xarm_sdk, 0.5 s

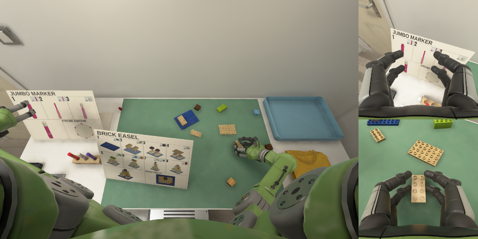R 427 -327 32, 61 42 -67, 56 -83 0, 24, tips 18 -20 146, 18 20 146, -18 23 147, -18 -23 148. L 436 621 356, 77 28 -57, 34 -94 0, 62, tips 18 39 147, 18 -39 147, -18 -39 147, -18 39 147. Base. Head 0 60. Camera 98 1 873, 50 0 -87, 0 -100 0
right.set_servo_cartesian([426.5, -327.3, 32.2, -179.7, -47.7, 33.9])
right.set_gripper_position(163)
right.move_thumb(18.0, -20.4, 146.4)
right.move_index(18.4, 19.8, 146.1)
right.move_middle(-18.4, 22.9, 147.2)
right.move_ring(-18.4, -22.7, 147.6)
left.set_servo_cartesian([435.6, 620.6, 356.4, -179.7, -55.0, 19.6])
left.set_gripper_position(416)
left.move_thumb(18.4, 39.1, 146.9)
left.move_index(18.4, -38.6, 146.9)
left.move_middle(-18.4, -38.6, 146.9)
left.move_ring(-18.4, 38.6, 146.9)
base.move(0.0, 0.0, 0.0)
head.move(0.1, 60.0)

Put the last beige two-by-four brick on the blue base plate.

right.set_servo_cartesian([426.3, -327.4, 66.8, -179.7, -47.7, 33.9])
right.set_gripper_position(174)
right.move_thumb(18.1, -20.7, 146.0)
right.move_index(18.4, 21.2, 146.3)
right.move_middle(-18.4, 19.3, 146.9)
right.move_ring(-18.4, -19.7, 146.7)
left.set_servo_cartesian([435.5, 620.7, 356.4, -179.6, -55.0, 19.6])
left.set_gripper_position(418)
left.move_thumb(18.4, 39.6, 146.5)
left.move_index(18.4, -38.8, 146.9)
left.move_middle(-18.4, -38.8, 146.9)
left.move_ring(-18.4, 38.8, 146.9)
base.move(-0.1, 0.0, 0.0)
